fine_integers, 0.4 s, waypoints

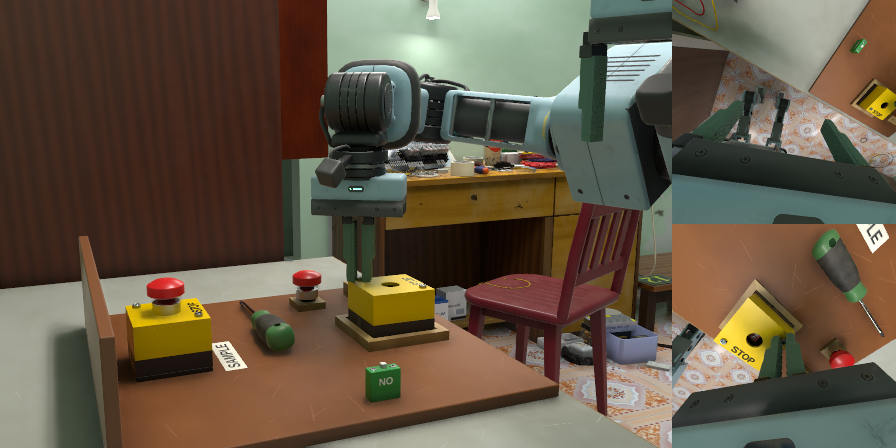R 387 -425 88, 0 0 -100, 66 -75 0, 8. L 359 -69 275, 0 0 -100, 0 -100 0, 110. Base. Camera 936 244 312, -60 -78 -19, -79 61 -1
38710,-42531,8779,-29401,-11066,2,756,35948,-6856,27485,31413,14,2,11000,0,0,0

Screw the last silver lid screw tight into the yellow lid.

38626,-42611,8751,-31230,3122,-29,0,35924,-6875,27469,31412,7,-1,11000,-6,1,0
